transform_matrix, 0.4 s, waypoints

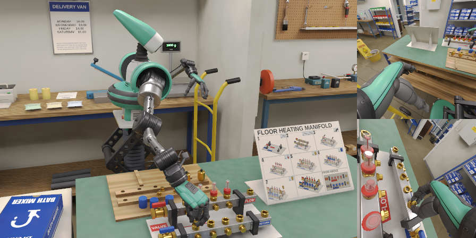R 17 -872 91, -1 1 -100, 70 -71 -1, 9, tips 14 33 125, 24 57 125, 6 57 126, -10 43 57, -22 41 52. L 336 22 263, -39 -38 -84, -66 75 -3, 96, tips 15 12 123, 21 -106 124, 4 -106 125, -13 -107 122, -28 -104 102. Base. Camera -313 -1709 724, 29 90 -31, 95 -30 1
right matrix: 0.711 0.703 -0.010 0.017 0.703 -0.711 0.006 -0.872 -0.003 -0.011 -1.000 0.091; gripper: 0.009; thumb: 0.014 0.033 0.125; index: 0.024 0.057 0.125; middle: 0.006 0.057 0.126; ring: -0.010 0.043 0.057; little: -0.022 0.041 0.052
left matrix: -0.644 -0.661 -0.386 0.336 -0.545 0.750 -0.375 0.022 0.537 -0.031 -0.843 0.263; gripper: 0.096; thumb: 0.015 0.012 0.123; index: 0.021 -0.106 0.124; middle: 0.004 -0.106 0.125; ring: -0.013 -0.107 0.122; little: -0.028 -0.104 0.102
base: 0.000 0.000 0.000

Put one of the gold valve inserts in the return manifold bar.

right matrix: 0.711 0.703 -0.011 0.017 0.703 -0.711 0.006 -0.871 -0.003 -0.012 -1.000 0.092; gripper: 0.015; thumb: 0.015 0.030 0.125; index: 0.023 0.061 0.126; middle: 0.006 0.060 0.126
left matrix: -0.644 -0.661 -0.386 0.336 -0.545 0.750 -0.375 0.022 0.537 -0.032 -0.843 0.263
